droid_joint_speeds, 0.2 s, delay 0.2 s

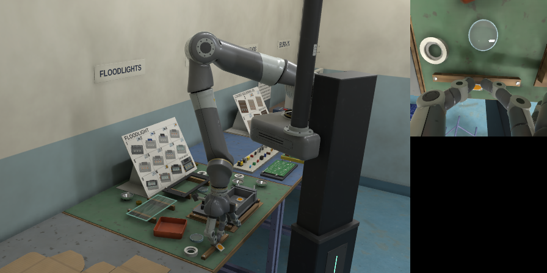R joints -62 66 11 130 34 -21 110, 137 301 38, -2 2 -100, 40 -92 -2, 9, tips 0 -19 176, 30 124 157, 0 14 178, -30 121 161. Torso joints 989. Base. Camera -852 1114 830, 76 -57 -31, -59 -81 4

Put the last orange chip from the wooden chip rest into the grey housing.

[-0.02, 0.07, 0.06, 0.03, 0.04, -0.13, 0.06, 1.00, 0.000, 0.017, 0.000, 0.000, 0.000, 0.000, 0.000, 0.000, 0.000, 0.000, 0.000, 0.000, -0.001, 0.000, 0.000, 0.00]
